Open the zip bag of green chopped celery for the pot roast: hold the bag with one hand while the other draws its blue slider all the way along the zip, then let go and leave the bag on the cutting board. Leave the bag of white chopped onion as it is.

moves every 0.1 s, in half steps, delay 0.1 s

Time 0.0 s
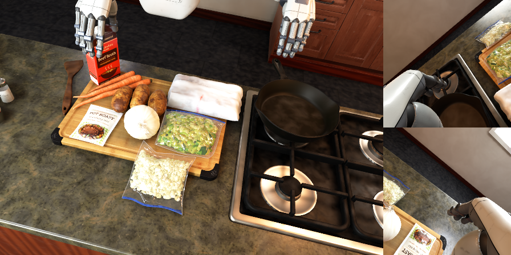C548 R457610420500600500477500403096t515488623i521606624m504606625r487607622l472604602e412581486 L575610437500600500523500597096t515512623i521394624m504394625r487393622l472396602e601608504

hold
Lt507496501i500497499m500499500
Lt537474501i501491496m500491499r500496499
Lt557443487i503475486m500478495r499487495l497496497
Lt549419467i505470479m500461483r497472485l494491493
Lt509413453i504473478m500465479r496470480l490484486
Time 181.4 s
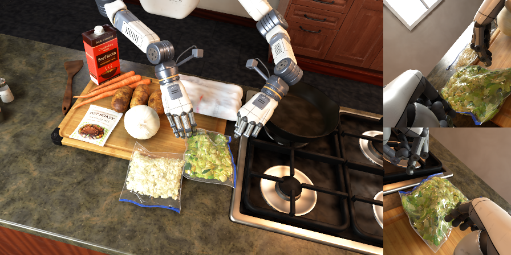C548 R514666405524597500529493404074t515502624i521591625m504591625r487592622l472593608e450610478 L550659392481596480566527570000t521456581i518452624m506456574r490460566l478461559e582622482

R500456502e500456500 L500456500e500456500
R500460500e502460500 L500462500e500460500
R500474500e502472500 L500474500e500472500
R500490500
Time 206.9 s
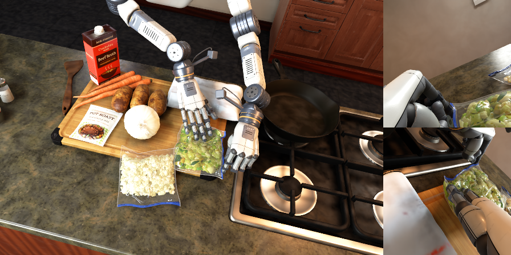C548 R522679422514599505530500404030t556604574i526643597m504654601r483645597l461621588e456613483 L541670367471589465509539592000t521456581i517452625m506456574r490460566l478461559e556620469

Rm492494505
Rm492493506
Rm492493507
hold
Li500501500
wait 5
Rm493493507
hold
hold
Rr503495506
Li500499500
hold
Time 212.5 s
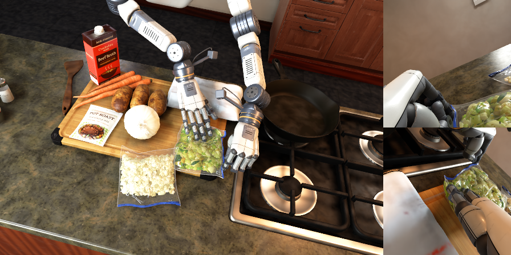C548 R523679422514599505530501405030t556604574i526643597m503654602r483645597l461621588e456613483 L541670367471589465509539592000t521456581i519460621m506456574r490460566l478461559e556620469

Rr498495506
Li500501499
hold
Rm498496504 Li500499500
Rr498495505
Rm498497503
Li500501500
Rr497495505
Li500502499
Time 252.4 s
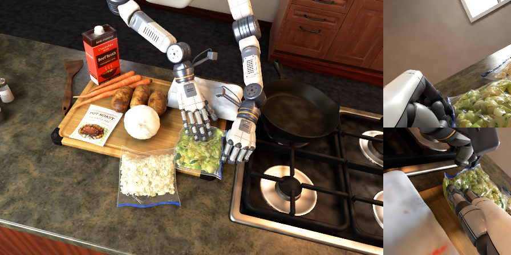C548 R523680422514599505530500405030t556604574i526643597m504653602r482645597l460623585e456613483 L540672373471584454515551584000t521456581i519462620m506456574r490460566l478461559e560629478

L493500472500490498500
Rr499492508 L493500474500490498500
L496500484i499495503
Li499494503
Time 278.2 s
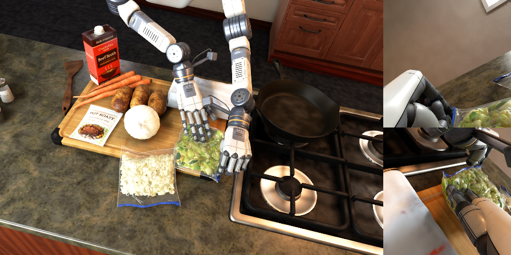C548 R522680422514599504529500404030t556604574i526643597m504654602r483645597l460623585e456613483 L537671363480584450505552585000t521456580i519460621m506456574r490460566l478461559e551624470

hold
Rm504490509
hold
Rr497491508
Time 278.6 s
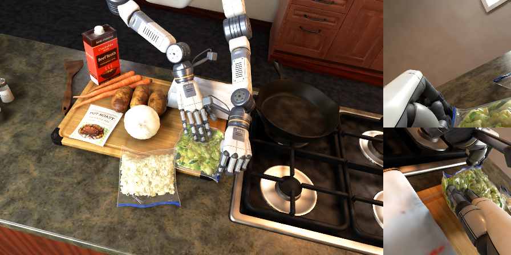C548 R522680422514599504529500404030t556604574i526643597m505653602r482645597l460623585e456613483 L538672363480584450505552585000t521456580i519460622m506456574r490460566l478461559e551624470

Li499498500
hold
Li499496501
Rm503491510
Rr497492508
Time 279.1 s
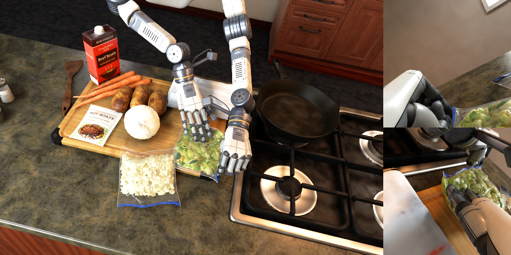C548 R522680422514599504529500404030t556604574i526643597m505653601r483644597l460623585e456613483 L537672363480584450505552585000t521456580i519459621m506456574r490460566l478461559e551624470

Li499497501
Li499498501
hold
Rm502490510r496492509
Li499500500
hold
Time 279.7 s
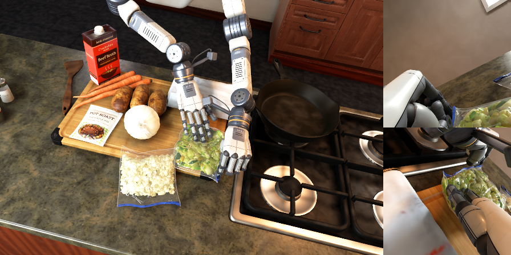C548 R522680422515599504529500404030t556604574i526643597m504654602r482645598l460623585e456613483 L537671363480584450505552585000t521456580i519459621m506456574r490460566l478461559e551624470

Rr497492508 Lt501501500i500501500
hold
Rm503490509
hold
Lt499499500
hold
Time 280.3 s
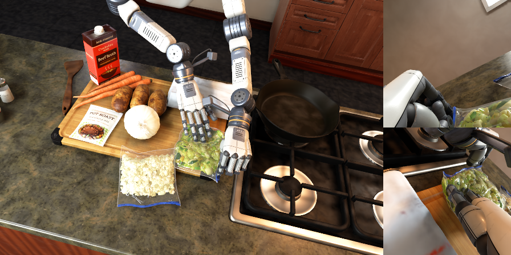C548 R522680422515599504529500404030t556604574i526643597m504653602r482645598l460623585e456613483 L538671363480584450505552585000t522456580i519460621m506456574r490460566l478461559e551624470

hold
Rr498492507 Li500499500
hold
Rm503491510
Li499499501
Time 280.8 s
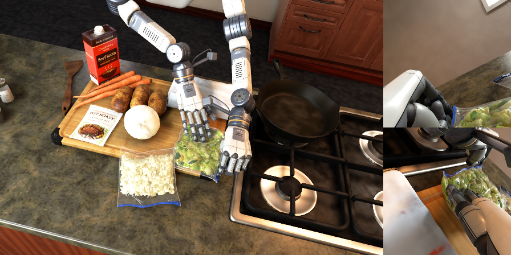C548 R522680422514599504529500404030t556604574i526643597m504653602r482645597l460623585e456613483 L537672363480584450505552585000t521455580i519460621m506456574r490460566l478461559e551624470

Rr498492508
hold
Rm503490510r499492508
hold
Li499498500
hold
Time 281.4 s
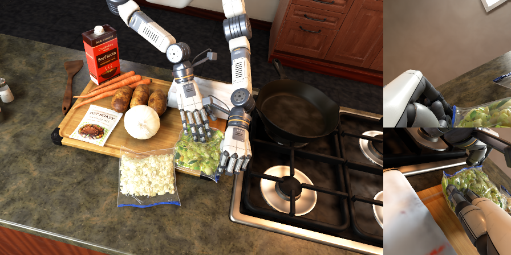C548 R522680422514599504529500404030t556604574i526643597m504653602r482645597l460623585e456613483 L537672363480584450505552585000t521456580i519460621m506456574r490460566l478461559e551624470

Li499498501
hold
hold
hold
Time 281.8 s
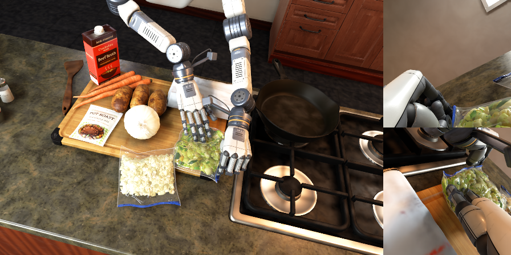C548 R522680422514599504529500404030t556604574i526643597m504653602r482645597l460623585e456613483 L537672363480584450505552585000t521455580i518459622m506456574r490460566l478461559e551624470

hold
Rr498493508
Li499498500
hold
Rr498492508 Li499498501
hold
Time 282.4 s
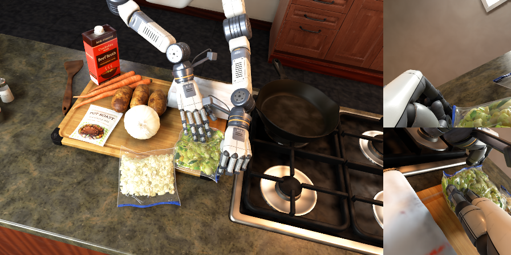C548 R522680422515599504529500404030t556604574i526643597m504654602r482645598l460623585e456613483 L537671363480584450505552585000t521455580i518458621m506456574r490460566l478461559e551624470

Li499499500
hold
hold
hold
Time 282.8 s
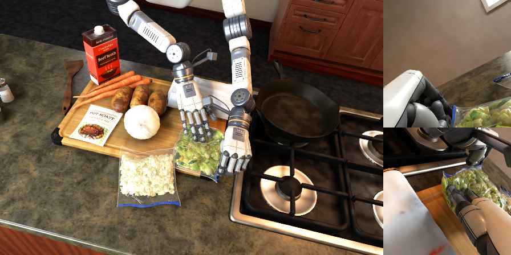C548 R522680422514599504529500404030t556604574i526643597m504654602r482645598l460623585e456613483 L537671363480584450505552585000t521455580i518458621m506456574r490460566l478461559e551624470

Li499499501
hold
Li500501500
Li500502499
Rm502489509
Li499496502
Li499493503
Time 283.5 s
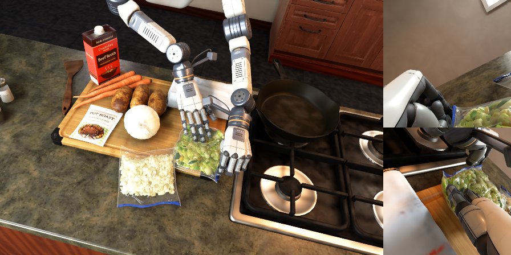C548 R522680422514599504529500404029t556604574i526643597m504653601r482645598l460623585e456613483 L537672363480584450505552585000t521455580i519460621m506456574r490460566l478461559e551624470

hold
Rm502490510 Li499493503
Rm502490511 Li499493503
Lt500501500i498493503
Rr499492508 Li498492502
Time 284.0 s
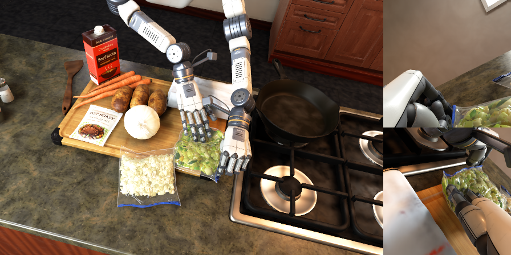C548 R522680422514599504529500404030t556604574i526643597m504653601r482645597l460623585e456613483 L537672363480584450505552586000t521455580i518456623m506456574r490460566l478461559e551624470

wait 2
Lt501499500i499494502
Li498491503
Rm503490511 Li498493502
Li498492502
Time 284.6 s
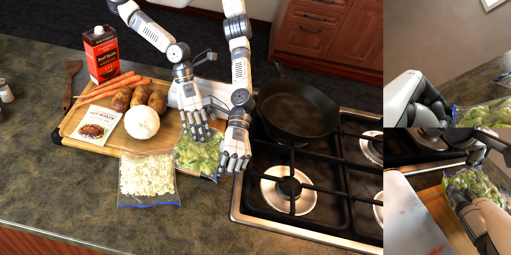C548 R522680422514599504529500404030t556604574i526643597m504653602r482645597l460623585e456613483 L538672363480584450506552585000t521456580i517454624m506456574r490460566l478461559e551624470

Rm504489511 Li498492502
Rr498492507 Li499494502
Li499494502
Rm504490510
hold
Lt499500500i498493502
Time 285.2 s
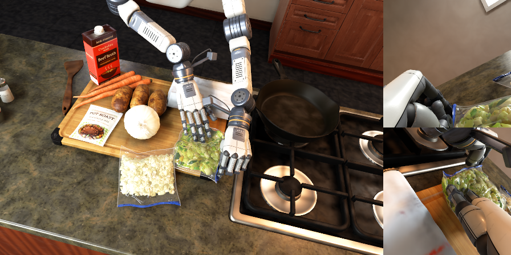C548 R522680422514599504529500404030t556604574i526643597m504653602r483644597l460623585e456613483 L538672363480584450506552586000t521455580i517452624m506456574r490460566l478461559e551624470

Rm504490510
Rr498493508 Li499494502
hold
Rm504490509 Li499496501
Li499497501
hold
Rm504490510 Li499497501
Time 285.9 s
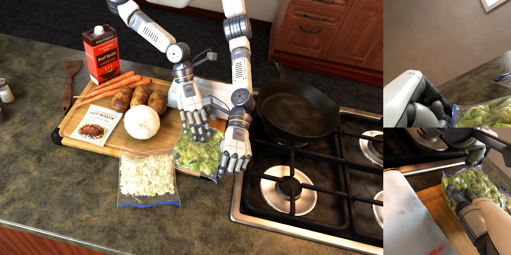C548 R522680422514599504528500404030t556604574i526643597m504653602r483645597l460623585e456613483 L538672363480584450506552585000t521455580i517453624m506456574r490460566l478461559e551624470

Li499498501
hold
Li500499500
hold
Rr498492508
